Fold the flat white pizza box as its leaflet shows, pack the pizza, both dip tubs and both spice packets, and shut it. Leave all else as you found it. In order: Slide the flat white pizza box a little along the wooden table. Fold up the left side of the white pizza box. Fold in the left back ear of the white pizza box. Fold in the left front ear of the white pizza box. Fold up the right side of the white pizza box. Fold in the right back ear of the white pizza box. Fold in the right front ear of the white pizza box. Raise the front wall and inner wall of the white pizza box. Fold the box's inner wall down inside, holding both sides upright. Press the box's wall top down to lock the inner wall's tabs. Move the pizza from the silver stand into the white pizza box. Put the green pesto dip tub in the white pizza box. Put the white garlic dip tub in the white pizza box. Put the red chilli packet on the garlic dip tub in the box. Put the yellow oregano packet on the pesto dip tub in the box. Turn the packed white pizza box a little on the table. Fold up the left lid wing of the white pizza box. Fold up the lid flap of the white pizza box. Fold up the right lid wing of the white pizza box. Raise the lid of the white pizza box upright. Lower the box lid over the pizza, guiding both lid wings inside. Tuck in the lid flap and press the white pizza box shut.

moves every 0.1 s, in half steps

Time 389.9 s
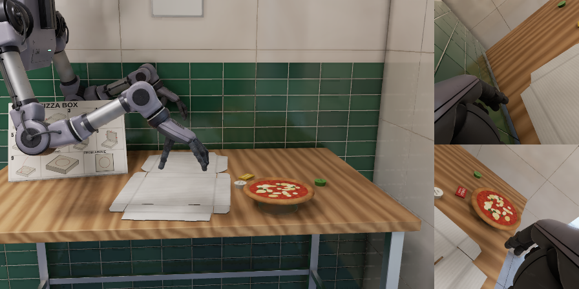C514 R476583533500600500600500508096t515488623i526605624m505606625r484606622l460602603e377565534 L448583716500600500400500492096t515512623i526395624m505394625r484394622l460398603e347561709

hold
R500496500 L500496500
R500488500e500488500 L500488500e500488500
R500476500e500474500 L500476500e499476498
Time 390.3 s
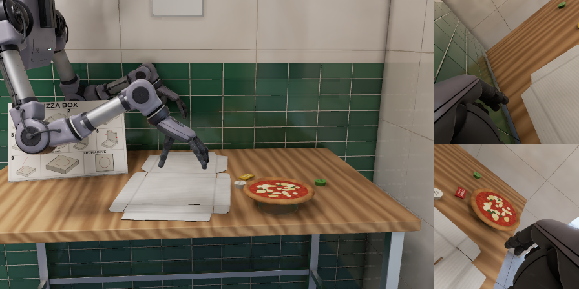C514 R476582533500600500600500508096t515488623i526605624m505606625r484606622l460602603e377564534 L448582716500600500400500492096t515512623i526395624m505394625r484394622l460398603e347560709

R501466502e498464501 L501466502e499464498
R500458500e500458500 L500458500e500458500
R500450500e503456498 L500448500e502456503
R500450500e503458498 L500450500e502456503
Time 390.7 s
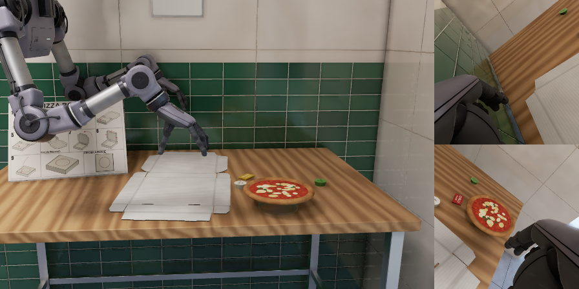C514 R476571533500600499600500508096t515488623i526605624m505606625r484606622l460602603e377555534 L448571715500600500400500492096t515512623i526395624m505394625r484394622l460398603e348552709

R501454502e502458499 L500454503e501458502
R501460504e500458500 L501458504e500458500
R500460503e500458500 L501458504e500458500
R500460503e500458500 L499456506e498458501
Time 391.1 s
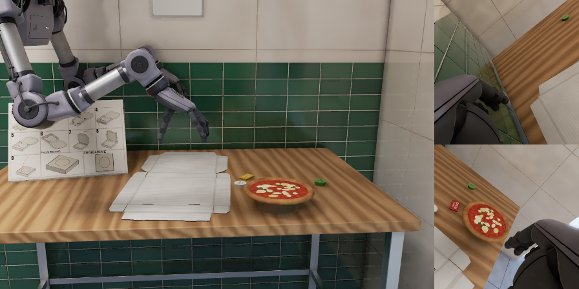C514 R476563533500600500600500508096t515488623i526605624m505606625r484606622l460602603e377546534 L448563716500600500400500492096t515512623i526395624m505394625r484394622l460398603e348542709

R500460503e500460500 L498458504e500458503
R499462506e498460501 L499460506e500460500
R499462506e498460501 L500460507e500460500
R501462504e500460500 L501458504e500460500
